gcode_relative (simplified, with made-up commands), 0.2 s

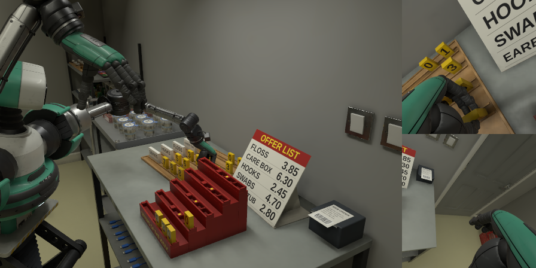R 455 -235 499, 0 0 -100, 100 0 0, 96, tips 15 -12 123, 21 106 124, 4 106 125, -13 107 122, -28 104 102. L 563 393 55, -18 -15 -97, -74 -63 24, 11, tips 15 -31 124, 24 -57 126, 7 -58 125, -10 -40 65, -21 -39 58. Base. Camera 698 -833 660, -11 93 -34, 99 11 -1

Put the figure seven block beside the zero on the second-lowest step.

T2 G91 G1 X-0.4 Y-0.2 Z9.6 A0.0 B0.0 C0.0 S0.0
T2 M100 (thumb) 0.0 -2.2 -1.1
T2 M100 (index) -0.6 1.6 -0.5
T2 M100 (middle) -0.5 3.1 -1.1
T2 M100 (ring) 0.0 0.0 -1.6
T2 M100 (little) 0.4 -0.5 -1.5
